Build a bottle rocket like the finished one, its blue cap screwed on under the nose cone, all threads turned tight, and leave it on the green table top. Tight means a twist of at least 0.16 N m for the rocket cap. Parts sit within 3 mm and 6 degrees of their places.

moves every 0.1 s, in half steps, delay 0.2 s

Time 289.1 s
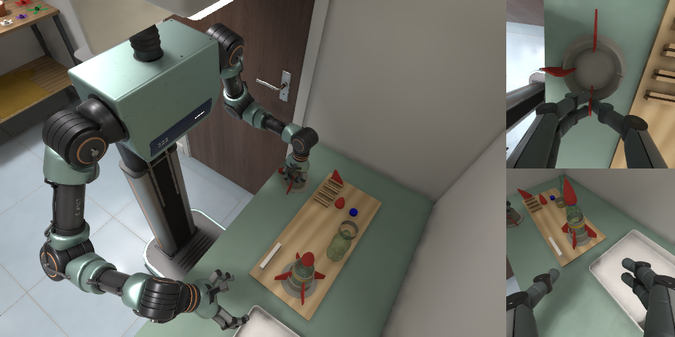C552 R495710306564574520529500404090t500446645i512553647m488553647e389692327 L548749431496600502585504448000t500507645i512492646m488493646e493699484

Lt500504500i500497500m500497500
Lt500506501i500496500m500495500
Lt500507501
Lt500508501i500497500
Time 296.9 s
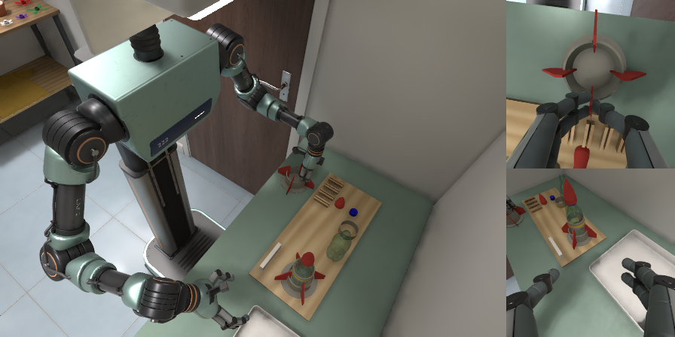C552 R495710306564574519529500404090t500446645i512553647m488553647e389692327 L562749434497600496552504585000t500509645i512493646m488494646e506693491

Lt500503499i500497499m500497499
Lt500504500i500496500m500496500
Lt500504500i500497500
Lt500504501m500498500
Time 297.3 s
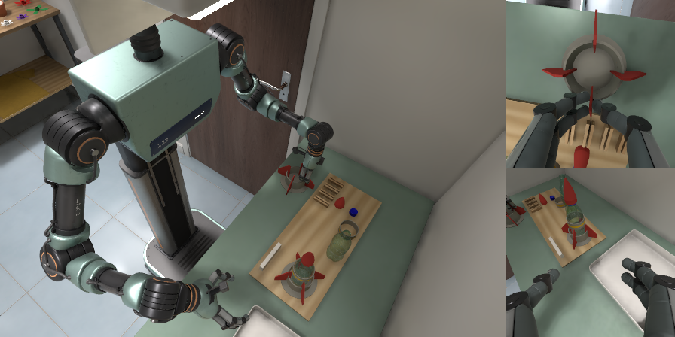C552 R495710306564574520529500404090t500446645i512553647m488553647e389692327 L562749434497600497552504585004t500511644i512490646m488491646e506693491

R493500491500500503500t500508500i500493500m500493500 L498486501t500504501
R482504468498500507500t500512500i500488500m500488500 L498462501
R470508442496500514500i500488500m500488500 L499440498497494500500t500501500i500499500m500497500
R459514420492498519500t500508500i500488500m500488500 L500426490494484499500t500500501i500498500
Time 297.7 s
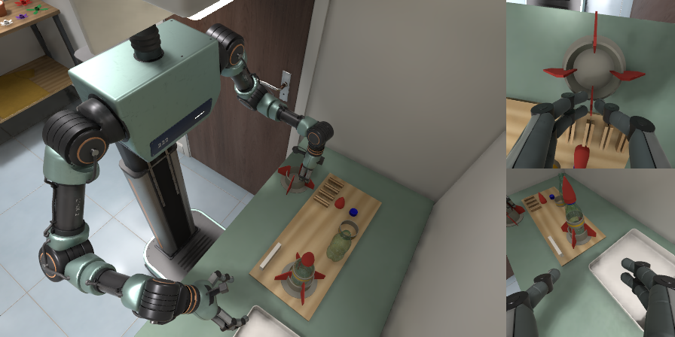C552 R493711304562576519529500404079t500451645i512548647m488548647e388690325 L562746435497600497552504585010t500515645i512488646m488489646e507692492

R452516408492498522500i500488500m500488500 L497432477490466503500
R450516402493500523500t500504500i500490500m500490500 L496446460482442507500
R450516402491500525500t500507500i500495500m500495500 L496460447476426511500
R451518403491500525500t500503500 L496464444474420516500i500499501
